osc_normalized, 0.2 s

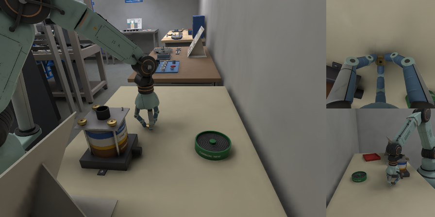R 408 208 17, -1 -1 -100, 98 -18 -1, 20, tips 0 -18 146, 15 9 146, -16 9 146. Base. Camera 500 -430 431, -4 88 -47, 100 2 -5

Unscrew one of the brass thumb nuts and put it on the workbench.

[0.000, 0.000, 0.000, 0.000, 0.000, 0.000, 0.73, 0.000, -0.050, 0.019, 0.057, 0.032, 0.025, -0.062, 0.039, 0.024, 0.000, 0.000, 0.000]
